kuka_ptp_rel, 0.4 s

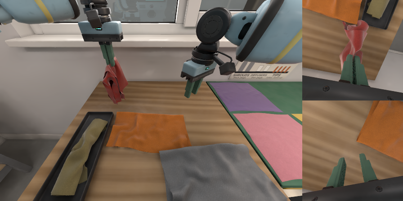R joints 149 31 -99 89 109 -92 23, 563 -153 905, 0 1 -100, -56 83 1, 30. L joints 154 17 -99 58 112 -104 41, 627 149 995, 0 1 -100, 0 100 1, 3. Torso joints 242. Base. Head 0 42. Camera 247 0 1148, 74 0 -67, 0 -100 0

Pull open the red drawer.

R: PTP_REL {A1 0.13, A2 0.16, A3 0.04, A4 0.37, A5 0.03, A6 0.01, A7 0.22}
L: PTP_REL {A1 0.16, A2 0.22, A3 0.05, A4 0.53, A5 0.06, A6 0.03, A7 0.32}
L: GRIP(0.0)
SET_base({forward -43.3, left -2.2, turn_left 0.00})
